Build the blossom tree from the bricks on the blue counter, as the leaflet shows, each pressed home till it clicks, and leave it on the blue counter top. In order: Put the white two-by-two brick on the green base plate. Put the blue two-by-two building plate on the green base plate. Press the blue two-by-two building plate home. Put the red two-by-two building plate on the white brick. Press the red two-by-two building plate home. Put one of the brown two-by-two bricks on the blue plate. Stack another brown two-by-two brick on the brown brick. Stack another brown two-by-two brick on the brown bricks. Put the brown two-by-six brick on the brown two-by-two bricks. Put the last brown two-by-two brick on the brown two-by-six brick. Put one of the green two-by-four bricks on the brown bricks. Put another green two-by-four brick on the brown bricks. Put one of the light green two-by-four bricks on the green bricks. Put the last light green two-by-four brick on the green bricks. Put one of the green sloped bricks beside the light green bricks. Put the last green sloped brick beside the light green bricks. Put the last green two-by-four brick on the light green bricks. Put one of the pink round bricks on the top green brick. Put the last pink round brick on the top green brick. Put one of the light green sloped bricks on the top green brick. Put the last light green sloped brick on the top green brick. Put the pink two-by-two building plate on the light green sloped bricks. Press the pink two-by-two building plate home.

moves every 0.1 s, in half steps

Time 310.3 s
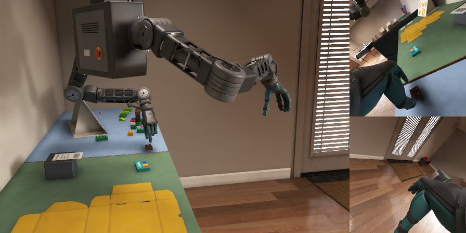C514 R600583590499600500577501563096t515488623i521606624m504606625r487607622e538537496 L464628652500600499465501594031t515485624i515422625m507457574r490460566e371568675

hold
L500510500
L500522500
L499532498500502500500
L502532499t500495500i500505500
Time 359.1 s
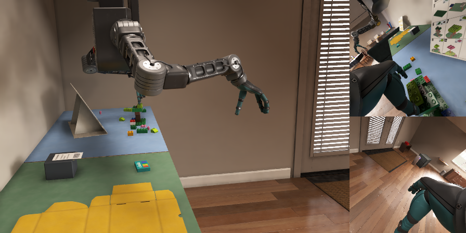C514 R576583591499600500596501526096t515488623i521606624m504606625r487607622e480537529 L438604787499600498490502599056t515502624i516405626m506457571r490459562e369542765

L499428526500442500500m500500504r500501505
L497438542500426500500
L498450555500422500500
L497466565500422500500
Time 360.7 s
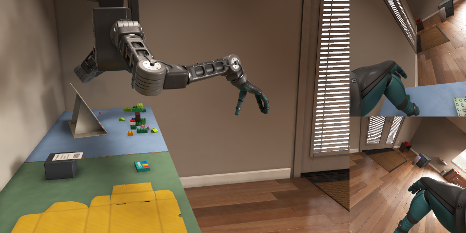C514 R576583591499600500596501526096t515488623i521606624m504606625r487607622e480537529 L434588833502600499418501443056t515502624i515405626m506457574r490460566e365553746

L481498554501424502500
L479496555501422502500
L478496556501422502500
L475496555501422502500
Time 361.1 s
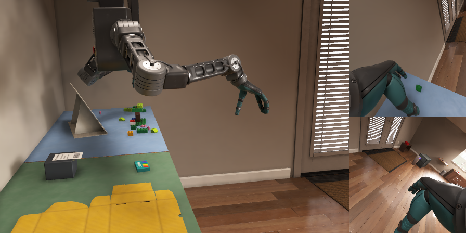C514 R576583591499600500596501526096t515488623i521606624m504606625r487607622e480537529 L429587844502600500459500409056t515502624i515405626m506457574r490460566e370557747

L472498554499422503500
L468498552499422503500
L466498551499422503500e544508541
L464496552499422503500e545502547
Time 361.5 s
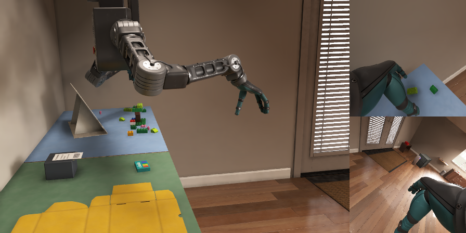C514 R576583591499600500596501526096t515488623i521606624m504606625r487607622e480537529 L422587855502600500518500402056t515502624i515405626m506457574r490460566e379561754

L462498553499422503500e551496553
L462500553499422503500e556492557
L461504554499422503500e559484562
L457510556499422503500e561478566
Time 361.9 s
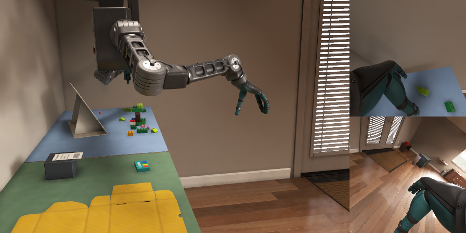C514 R576583591499600500596501526096t515488623i521606624m504606625r487607622e480537529 L414587866501600500566499425056t515502624i515405626m506457574r490460566e389559765

L457518556499424503500e565470568
L462530549498428501500e564466564
L470540539498436501500
L481540523499450503500
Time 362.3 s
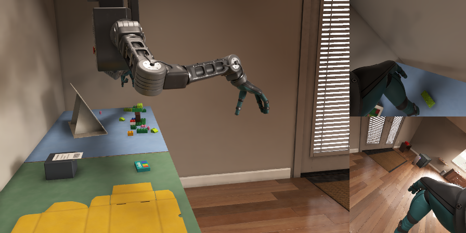C514 R576583591499600500596501526096t515488623i521606624m504606625r487607622e480537529 L407594876501600500593499464056t515502624i515405626m506457574r490460566e402553778

L492532510499466503500
L498518501
hold
hold
L500502500500500500500
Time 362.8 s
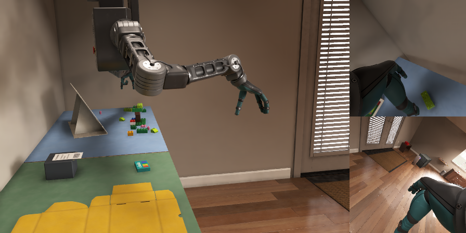C514 R576583591499600500596501526096t515488623i521606624m504606625r487607622e480537529 L406597876500600500597499474056t515502624i515405626m506457574r490460566e407551781

R500508500e500508500 L500510500e499506503
R500524500e500524500 L500522500e499522503
R500542500e500540500 L500540500e500538500
R500552500e498548501 L500552500e503546501
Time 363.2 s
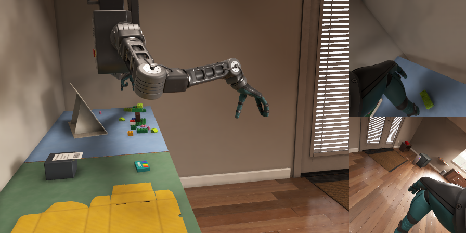C514 R576587591499600500596501526096t515488623i521606624m504606625r487607622e480541529 L406601876501600500597499474056t515502624i515405626m506457574r490460566e407555781

R500554500e498548501 L500556500e503546501
R500548500e498546501 L500548500e500544500
R500544500e500544500 L500544500e500544500
R500542500e500542500 L500542500e500544500
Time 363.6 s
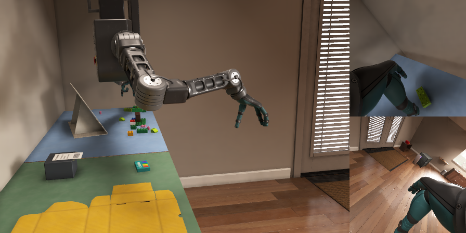C514 R576597591499600500596501526096t515488623i521606624m504606625r487607622e480551530 L406611876500600500597499474056t515502624i515405626m506457574r490460566e407564781

R500542500e500542500 L500542500e500544500
R500540500e500542500 L500540500e500542500
R500532500e502538499 L500532500e498540501
R500518500e501526497 L500518500e497530502
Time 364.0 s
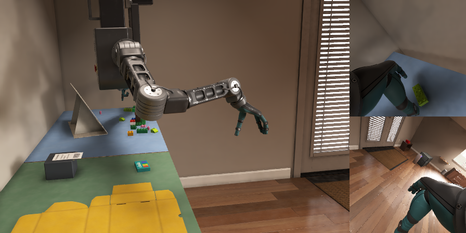C514 R576606591499600500596501526096t515488623i521606624m504606625r487607622e480559530 L406619876501600500597499474056t515502624i515405626m506457574r490460566e407572781

hold
hold
hold
hold
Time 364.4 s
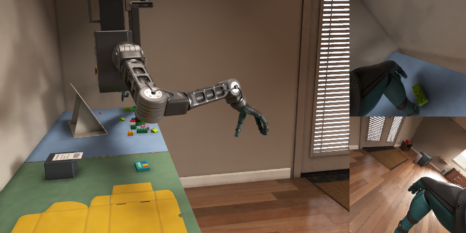C514 R576606591499600500596501526096t515488623i521606624m504606625r487607622e480560529 L406620876501600500597499474056t515502624i515405626m506457574r490460566e407574781

hold
L496520505
L491536508501498502500
L492542507
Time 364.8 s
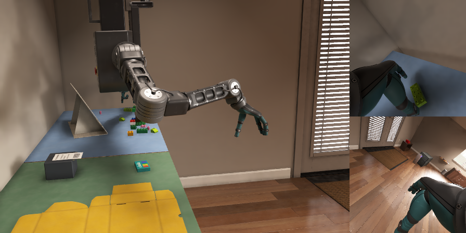C514 R576606591499600500596501526096t515488623i521606624m504606625r487607622e480560529 L405625877500600500597500475056t515502624i515405626m506457574r490460566e408574781

L498534504
L500522500
hold
L500502500
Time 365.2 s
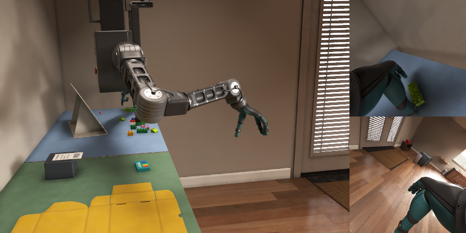C514 R576606591499600500596501526096t515488623i521606624m504606625r487607622e480560529 L405628877500600500597500475056t515502624i515405626m506457574r490460566e409574782

hold
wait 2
L498510501
L498520501498502501500
L498528501
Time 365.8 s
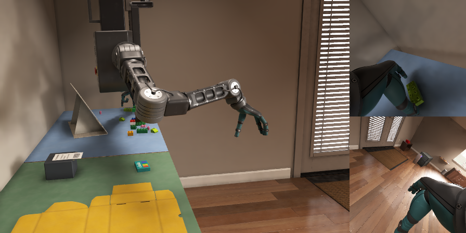C514 R576606591499600500596501526096t515488623i521606624m504606625r487607622e480560529 L405631878499600499597500474056t515502624i515405626m506457574r490460566e410574782

L498530501t500494500i500504500
L498528501
L500522500t500494500i500504500
L500514500t500494500i500504500
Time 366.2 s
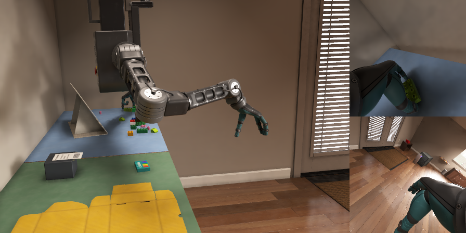C514 R576606591499600500596501526096t515488623i521606624m504606625r487607622e480560529 L404636878499600499597500474047t515495624i515409626m506457574r490460566e411574782

L500508500t500495500i500504500
L500504500t500495500i500504500
Lt500495500i500504500
Li500504500
Lt500499500i500501500
Lt500494500i500506500m500500499r500500499
Lt501489500i501511500m500500497r500500497
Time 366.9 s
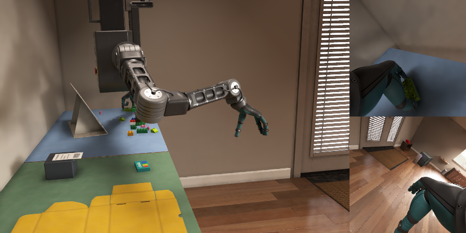C514 R576606591499600500596501526096t515488623i521606624m504606625r487607622e480560529 L404637878499600499597500474040t515490624i515414626m506457574r490460566e412574782

Lt501485499i501514499
Lt501486499m500500497r500500497
Lt501485499i501515499m500500497r500500497
L500488500m500500497
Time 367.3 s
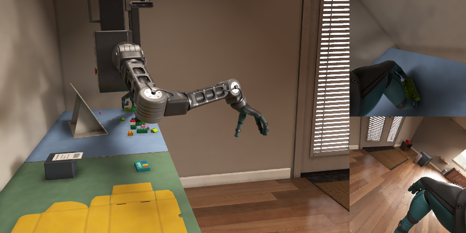C514 R576606591499600500596501526096t515488623i521606624m504606625r487607622e480560529 L404637878499600499597500474038t515489625i515415625m506457570r490459562e412574782

L500468500t501485498m500500497r500500497
L500444500
L498426501m500500497r500499497
L498428501
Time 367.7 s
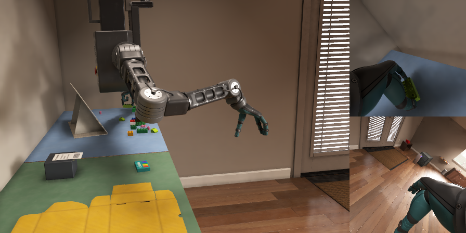C514 R576606591499600500596501526096t515488623i521606624m504606625r487607622e480560529 L404627878499600500597500474038t515489624i515415625m506457566r490459558e409574782

L500444500m500500497r500499498
L500468500
L500486500m500499498r500499499
L500496500
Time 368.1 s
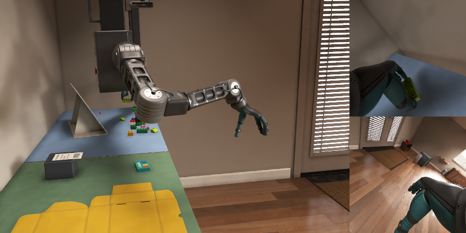C514 R576606591499600500596501526096t515488623i521606624m504606625r487607622e480560529 L404619878499600500597500474038t515489624i515415625m506456563r490458556e407573782

hold
hold
B499498500
B499490500
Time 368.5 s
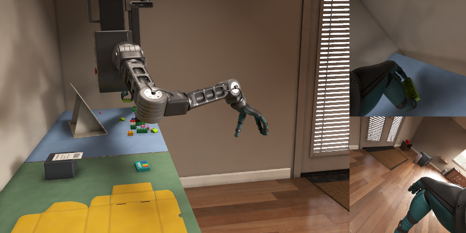C514 R576606590499600500596501526096t515488623i521606624m504606625r487607622e480560529 L404619877499600500597501474038t515489624i515415625m506456563r490457556e407573782

B498476500
B496460500
B494448500
B494443500
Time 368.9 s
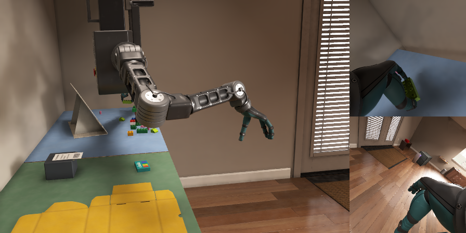C514 R579606574499600500596501526096t515488623i521606624m504606625r487607622e483560516 L407619861499600499597500474038t515489624i515415625m506456563r490457556e409573768

B494446500
B495456500
B497471500
hold
